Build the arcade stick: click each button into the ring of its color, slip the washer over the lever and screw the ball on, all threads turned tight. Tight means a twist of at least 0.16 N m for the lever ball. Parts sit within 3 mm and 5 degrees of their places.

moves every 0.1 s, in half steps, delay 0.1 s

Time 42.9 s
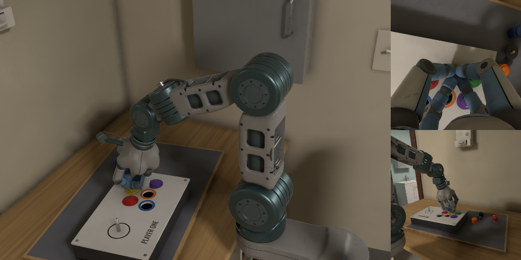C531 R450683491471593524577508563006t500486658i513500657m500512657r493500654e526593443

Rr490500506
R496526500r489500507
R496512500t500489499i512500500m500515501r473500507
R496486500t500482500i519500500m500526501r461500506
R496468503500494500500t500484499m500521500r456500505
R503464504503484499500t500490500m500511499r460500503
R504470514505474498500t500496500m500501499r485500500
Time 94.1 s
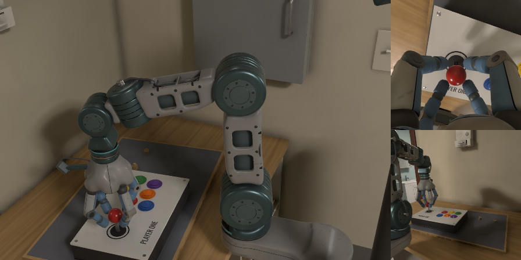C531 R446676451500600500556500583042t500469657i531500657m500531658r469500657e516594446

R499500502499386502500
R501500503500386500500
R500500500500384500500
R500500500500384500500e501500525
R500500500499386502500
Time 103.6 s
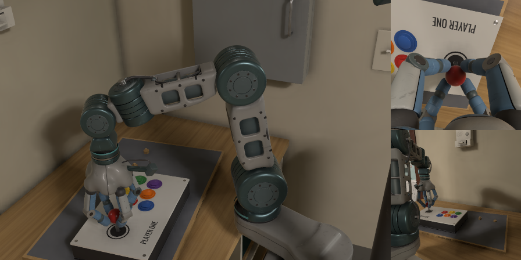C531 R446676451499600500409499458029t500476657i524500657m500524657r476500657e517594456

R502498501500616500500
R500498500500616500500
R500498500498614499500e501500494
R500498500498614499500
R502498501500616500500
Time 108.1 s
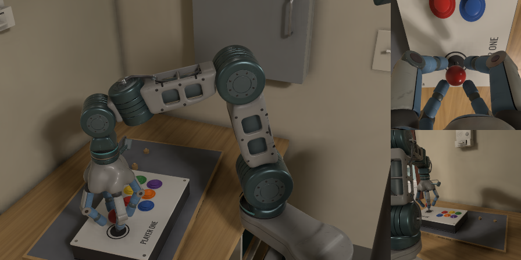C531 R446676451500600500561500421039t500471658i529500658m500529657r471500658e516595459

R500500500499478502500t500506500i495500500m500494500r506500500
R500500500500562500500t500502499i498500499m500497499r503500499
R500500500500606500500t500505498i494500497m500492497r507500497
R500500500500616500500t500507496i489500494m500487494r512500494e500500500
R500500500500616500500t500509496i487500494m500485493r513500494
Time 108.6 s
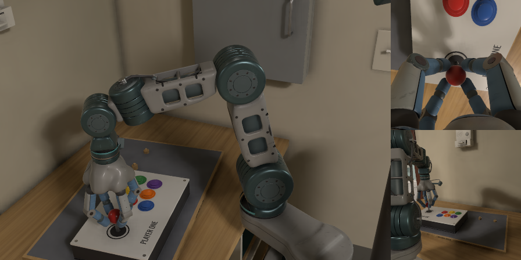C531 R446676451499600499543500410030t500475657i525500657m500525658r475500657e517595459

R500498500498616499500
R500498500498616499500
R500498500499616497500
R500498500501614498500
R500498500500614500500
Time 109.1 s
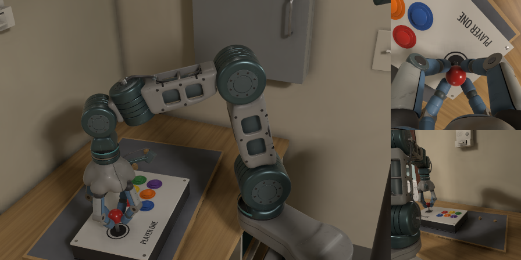C531 R446677451500600499443499418029t500476657i524500657m500524657r476500657e516595457

R500498500500616500500
R500498500498616499500
R500498500498614499500
R500498500500614500500
R500498500500616500500
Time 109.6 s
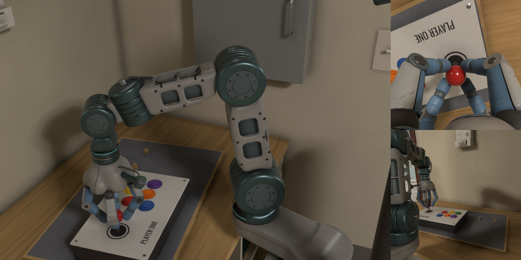C531 R446677451499600500400499508029t500476657i524500657m500524657r476500657e517594454

R500498500498616499500
R500498500498614499500
R500498500500614500500e502500492
R500498500500616500500
R500498500500616500500
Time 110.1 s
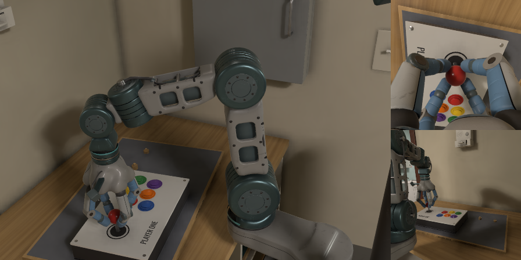C531 R446677451499600500457500590029t500476657i524500656m500524657r476500657e516594451

R500498500498616499500
R500498500500614500500
R500498500500614500500
R500498500500616500500t500506498i492500497m500490496r509500496
R500498500500616500500t500502499i497500499m500496499r503500499
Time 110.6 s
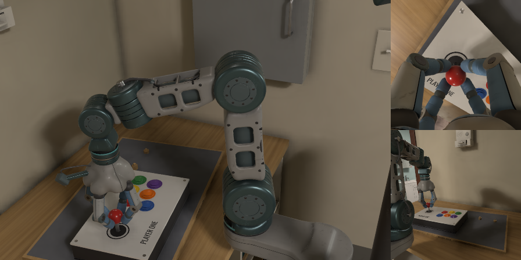C531 R446677451500600499557501582029t500476657i524500656m500524657r476500657e516594446

R500498500500608500500t500499500i501500500m500501500r499500500e501500485
R500498500500568500500t500497500i503500500m500503500r497500500
R500498500500526500500t500495500i504500500m500504500r496500500
hold
Rt500498500i502500500
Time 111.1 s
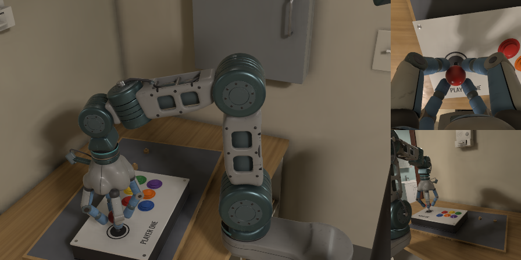C531 R446676451499600499594501534036t500472657i528500657m500527658r472500657e516594444

Rt500499500i502500500m500503500r498500500
R500502500500474500500t500499500r498500500
R500502500500432500500
R500500500500400500500
R502498501500388500500i501500500
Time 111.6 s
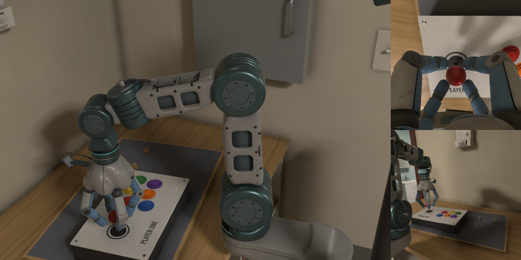C531 R446677451500600500579501561042t500469657i530500657m500531658r470500657e516594446

R500500500499386502500
R500500500499386502500
R500500500500388500500
R500500500502388501500
R500500500500386500500
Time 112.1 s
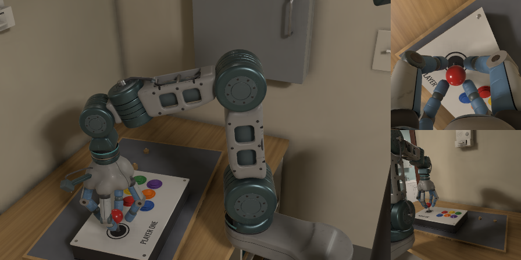C531 R446677451500600500488500599042t500469657i531500657m500531658r469500657e516594450

R500500500500386500500
R500500500500388500500
R500500500500388500500
R502500501500388500500
R500500500499386502500
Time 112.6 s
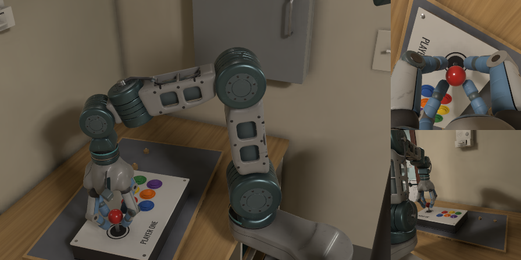C531 R446677451500600500409500541042t500469657i531500657m500531658r469500657e516594454

R500500500499386502500
R500500500500388500500
R500500500502388501500
R500498500502386501500
R500498500500386500500
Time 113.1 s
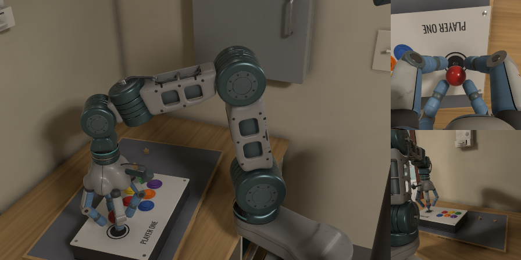C531 R446677451499600500418499443042t500469657i531500657m500531658r469500657e517595456

R500500500500388500500
R500500500500388500500
R500500500502388501500
R500500500502386501500
R500500500500386500500
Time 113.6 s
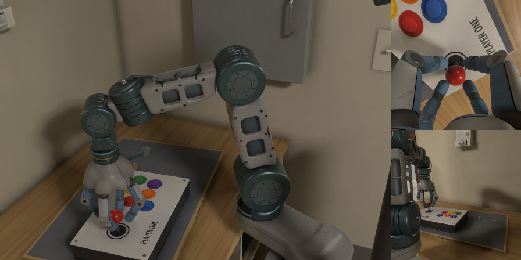C531 R446677451500600500506500400042t500469657i531500657m500531658r469500657e516595458

R500500500500388500500t500504500i496500500m500494499r505500500
R500500500499388502500
R500500500499436502500t500504500m500495500
R502500501500524500500t500504500i496500500m500496500r505500500
R500500500500588500500t500504500i496500500m500496500r504500500
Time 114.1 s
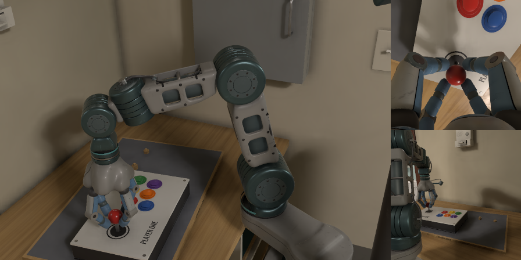C531 R446677451499600499574500433033t500473657i527500657m500526657r474500657e517595459

R500500500500610500500t500499500r500500499e499500502
R500500500500614500500t500501500i500500501m500499500r502500500
R502500501498614499500t500505498i494500497m500493497r507500497
R500500500498614499500t500509496i488500494m500487494r514500494
R500500500499614497500t500511495i484500492m500483492r518500492
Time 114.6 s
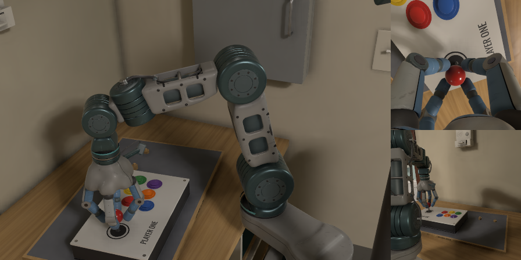C531 R446677451499600499485499401030t500475657i525500657m500524658r475500658e517595459

R500498500501614498500i486500493
R500498500500614500500i487500494
R500498500500612500500r516500493
R500498500498612499500
R500498500498614499500
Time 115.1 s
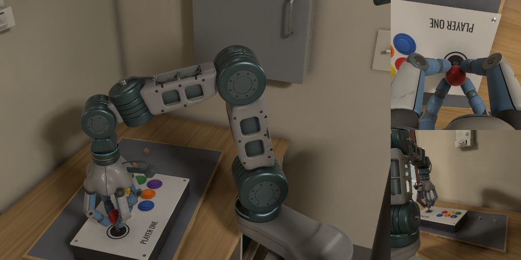C531 R446677451499600500407499462028t500476657i524500656m500523657r476500657e516594456

R502498501500614500500
R502498501500612500500
R502498501498612499500
R502498501498614499500
R500498500498614499500
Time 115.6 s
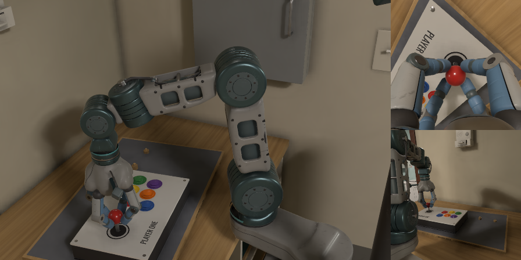C531 R446677451499600500420500560028t500476657i524500656m500523657r476500657e516594453

R501498498500614500500e500500491
R501498498500612500500
R500498500498612499500
R500498500498614499500
R501498498500614500500
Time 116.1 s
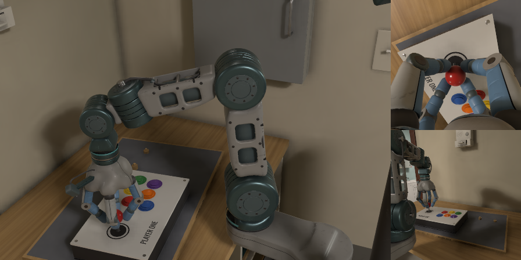C531 R446677451500600499510501600028t500476657i524500656m500523657r476500657e516594449

R501498498500614500500
R501498498500612500500
R500498500500612500500
R500498500500590500500
R500498500500548500500
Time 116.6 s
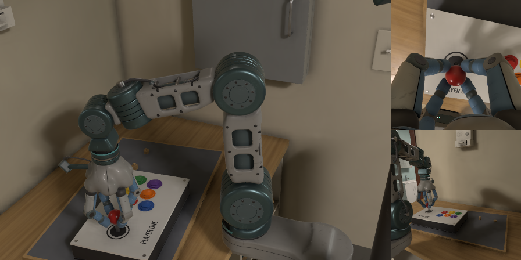C531 R446677451500600499589501545028t500476657i524500657m500523657r477500657e516594444

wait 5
R500496500
hold
hold
R500494500t500504498i493501497m501492496r508501496
R500490500t500499500i501500500m500499500r501500500
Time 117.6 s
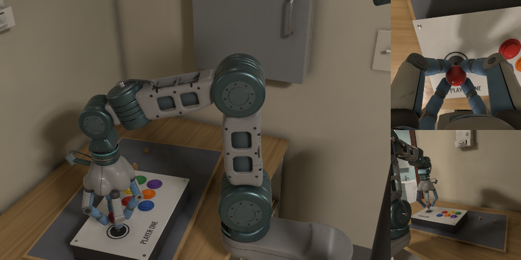C531 R446677451500600499594500535028t500476657i524500657m500524657r477500657e516594443

R500478500t500498500i502500500m500502500r498500500
R500466500t500496500i504500500m500504500r496500500
R500458500502494505500t500492500i508500500m500510499r490500499e522500506
R500454500506484511500m500509500r490500500
R504444500508478517500t500494500r493500500
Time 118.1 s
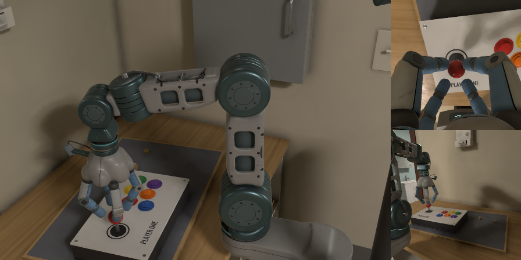C531 R446668451495600501592504539044t500468657i531500657m500532657r469500657e520594444

R503436499507474519500t500497501
R503436499507472519500
R502440501509472519500i501500500
R503452499507476519500
R501466498506480516500i501500501
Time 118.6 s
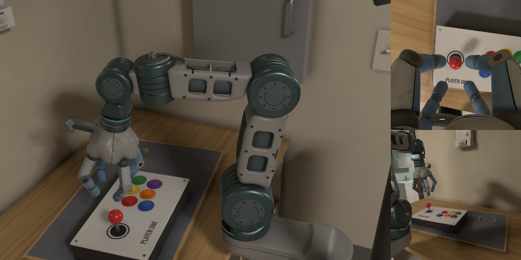C531 R446652451477597504578516561049t500465658i534500657m500534657r466500657e533595444

R501482503
hold
R500500500500500500500
hold
hold
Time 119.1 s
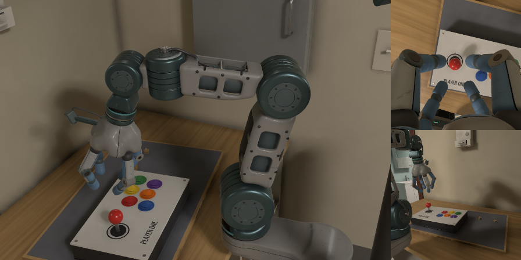C531 R446650451473596505574518565049t500465658i535500658m500534657r466500657e535595444

hold
hold
R500502500
hold
hold
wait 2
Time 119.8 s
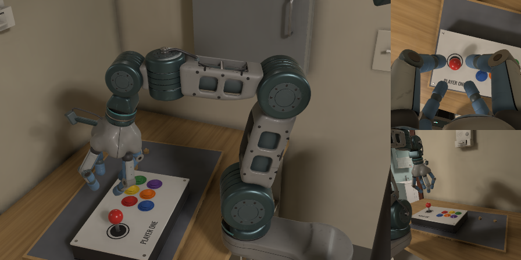C531 R446651451473596505574518564049t500465658i535500658m500534657r466500657e535595444

hold
hold
hold
hold
hold
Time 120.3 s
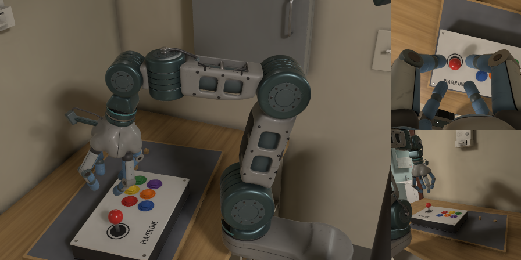C531 R446650451473596505574518564049t500465658i535500658m500534657r466500657e535595444

done
